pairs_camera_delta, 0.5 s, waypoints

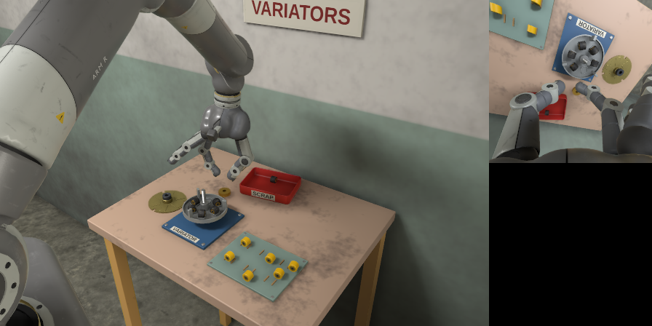R -51 17 1025, -7 86 50, -94 -23 26, 18, tips 0 -22 176, 30 124 157, 0 19 178, -30 125 157. Camera 665, -3 -86 -50

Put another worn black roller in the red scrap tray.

position x=-51 y=+65 z=-26 rotation rx=-6.0 ry=-6.9 rz=+3.2 grip=+1 thumb thumb_x=+0 thumb_y=-1 thumb_z=+0 index index_x=+0 index_y=+0 index_z=+0 middle middle_x=+0 middle_y=+0 middle_z=+0 ring ring_x=+0 ring_y=+0 ring_z=+0
